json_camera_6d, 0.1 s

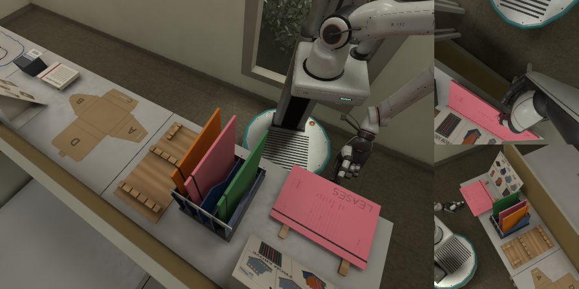R 501 135 879, -53 75 -40, 5 50 87, 22, tips 21 45 176, 34 88 178, 9 88 178, -14 57 93, -31 55 84. Base. Camera 874, -5 -50 -86
{"arm": {"position": [0.501, 0.135, 0.879], "rotation": [-0.846, -0.442, 0.299, 0.045, 0.499, 0.865], "gripper": 0.022, "thumb": [0.021, 0.045, 0.176], "index": [0.034, 0.088, 0.178], "middle": [0.009, 0.088, 0.178], "ring": [-0.014, 0.057, 0.093], "little": [-0.031, 0.055, 0.084]}, "base": [0.000, 0.000, 0.000]}

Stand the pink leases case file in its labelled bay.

{"arm": {"position": [0.499, 0.135, 0.879], "rotation": [-0.846, -0.442, 0.299, 0.046, 0.499, 0.866], "gripper": 0.022, "thumb": [0.021, 0.045, 0.177], "index": [0.034, 0.089, 0.178], "middle": [0.009, 0.088, 0.178], "ring": [-0.014, 0.058, 0.093], "little": [-0.030, 0.055, 0.084]}, "base": [0.000, 0.000, 0.000]}
